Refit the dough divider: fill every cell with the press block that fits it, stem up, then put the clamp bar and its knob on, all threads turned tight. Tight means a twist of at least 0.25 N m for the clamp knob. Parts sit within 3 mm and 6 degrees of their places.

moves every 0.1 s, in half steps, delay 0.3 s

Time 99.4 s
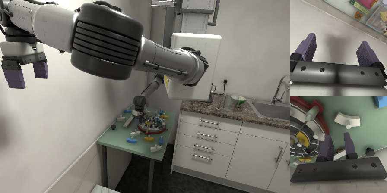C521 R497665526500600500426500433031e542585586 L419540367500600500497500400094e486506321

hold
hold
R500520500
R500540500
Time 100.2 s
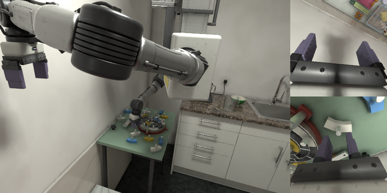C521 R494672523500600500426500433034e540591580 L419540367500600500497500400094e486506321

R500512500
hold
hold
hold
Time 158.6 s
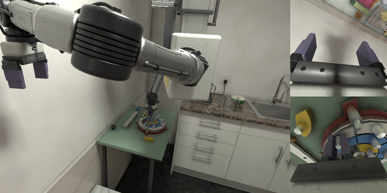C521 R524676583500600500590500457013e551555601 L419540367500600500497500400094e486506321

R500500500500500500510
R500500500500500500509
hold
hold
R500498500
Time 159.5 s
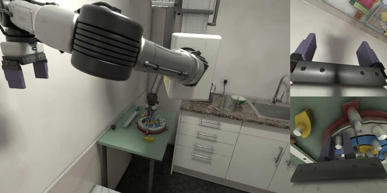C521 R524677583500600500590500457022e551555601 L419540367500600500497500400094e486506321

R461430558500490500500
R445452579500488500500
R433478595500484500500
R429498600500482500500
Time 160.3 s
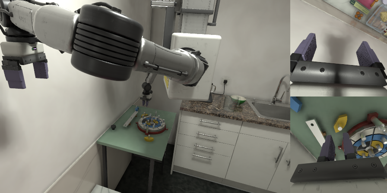C521 R509660605500600500595500468026e546540604 L419540367500600500497500400094e486506321

R455524568500488500500
R463520554502490499500
R474514537502494499500
R485510522
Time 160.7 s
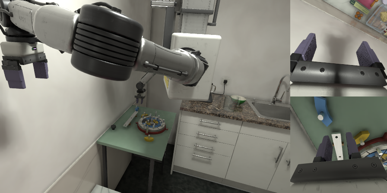C521 R496664624500600500598500479034e543555601 L419540367500600500497500400094e486506321

R494506510503498501500
hold
hold
R503520501
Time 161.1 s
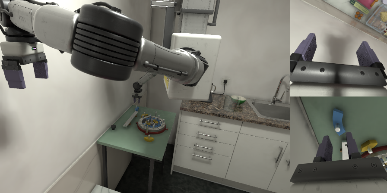C521 R490667633500600499599500484034e538565597 L419540367500600500497500400094e486506321

R502540499499500498500
R501556497
R497558499500500500466
R498546501
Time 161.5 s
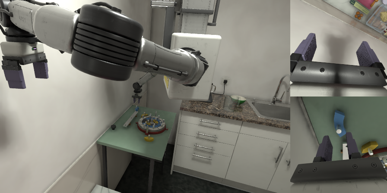C521 R490669633500600501599500484034e538567596 L419540367500600500497500400094e486506321

R500530500
R501512502
R501504502
hold
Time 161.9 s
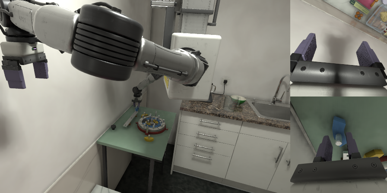C521 R490680633500600500599500484034e532579589 L419540367500600500497500400094e486506321

hold
hold
hold
R499484498
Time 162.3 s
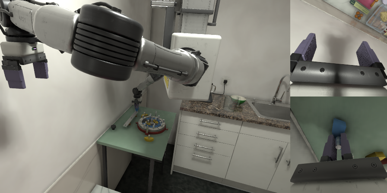C521 R490681633500600500599500484013e530580588 L419540367500600500497500400094e486506321

R501468493
R508450477500502500500
R513442457
R519440433500504500500
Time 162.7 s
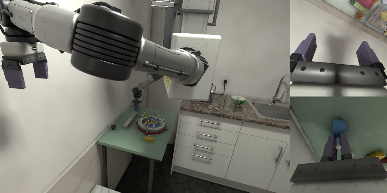C521 R490680633500600500599500484013e531579589 L419540367500600500497500400094e486506321

R524442410498506501500
R533444392497508499500
R535450384497508499500
R534458382497506499500
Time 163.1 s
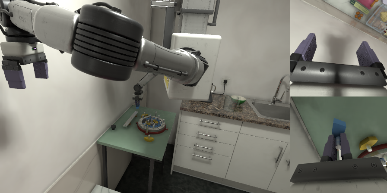C521 R493668622500600501598500482013e541563598 L419540367500600500497500400094e486506321

R533464380497506499500
R535472379500508500500
R536482376500508500500
R532500383498508501500
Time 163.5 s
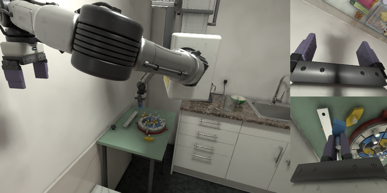C521 R500658598500600500597500477013e545545604 L419540367500600500497500400094e486506321

R529524394497508499500
R523544415
R515556447500502500500
R507552476
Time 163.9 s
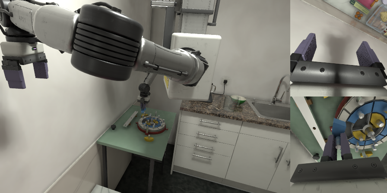C521 R507656573500600500596500472013e546543604 L419540367500600500497500400094e486506321

R502538492
R501522497
hold
hold
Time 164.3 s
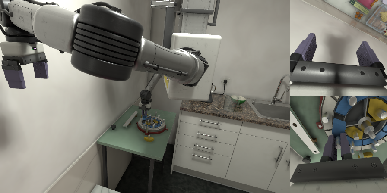C521 R510666563500600500595500470013e548557600 L419540367500600500497500400094e486506321

hold
R499512503e492506498
R499526503e494518494
R498534501
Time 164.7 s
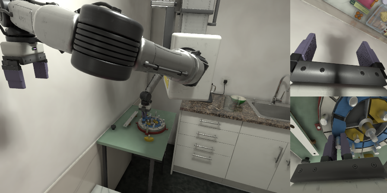C521 R510668563500600500595500470013e549560599 L419540367500600500497500400094e486506321

R502534499
R500528500
R498518501
R498508501
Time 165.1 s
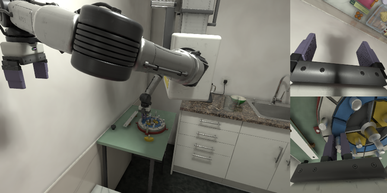C521 R510674564500600500595500470013e548563598 L419540367500600500497500400094e486507321

R500502500
hold
hold
R500500500500500500510
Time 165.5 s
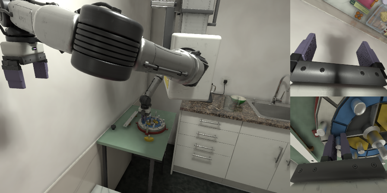C521 R509677564500600500595500470013e548567597 L419540367500600500497500400094e486507321

hold
hold
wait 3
R500492500
R500476500
